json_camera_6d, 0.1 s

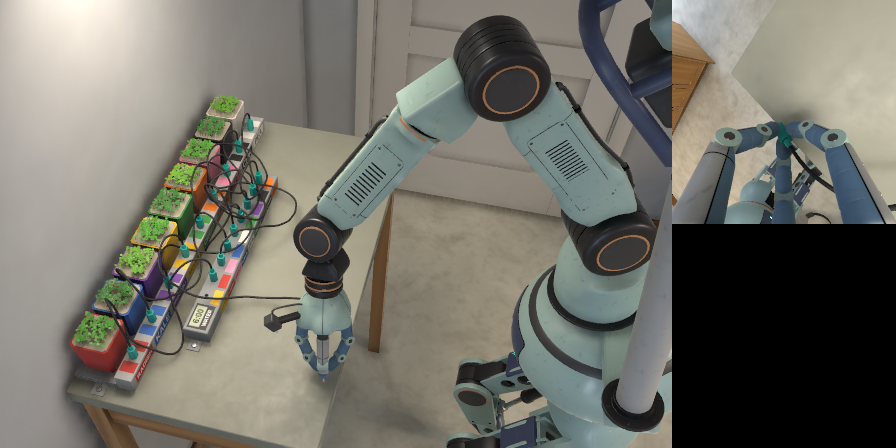R -20 234 1152, -1 89 45, 3 -45 89, 9, tips 0 -14 145, 10 5 146, -11 6 146. Base. Camera 1909, 0 -67 -74
{"arm": {"position": [-0.020, 0.234, 1.152], "rotation": [-1.000, -0.017, 0.019, 0.025, -0.453, 0.891], "gripper": 0.009, "thumb": [0.000, -0.014, 0.145], "index": [0.010, 0.005, 0.146], "middle": [-0.011, 0.006, 0.146]}, "base": [0.000, 0.000, 0.000]}

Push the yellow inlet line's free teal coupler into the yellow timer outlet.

{"arm": {"position": [-0.025, 0.222, 1.143], "rotation": [-1.000, -0.014, 0.016, 0.021, -0.476, 0.879], "gripper": 0.000, "thumb": [0.000, -0.001, 0.138], "index": [-0.009, -0.004, 0.133], "middle": [0.008, -0.004, 0.134]}, "base": [0.000, 0.000, 0.000]}
